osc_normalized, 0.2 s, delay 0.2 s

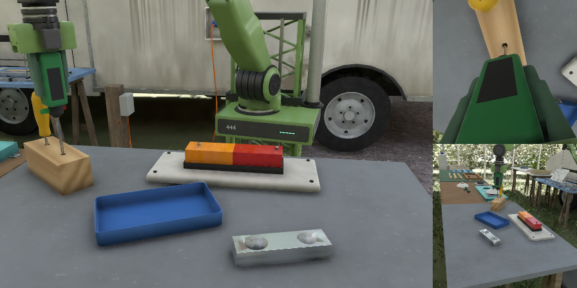R 837 -249 205, 0 1 -100, -90 44 0, 41. Base. Camera 1455 323 383, -88 -31 -35, -33 94 -1

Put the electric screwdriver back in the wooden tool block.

[0.001, 0.000, -0.137, 0.000, 0.000, 0.000, 0.39, 0.000, 0.000, 0.000]
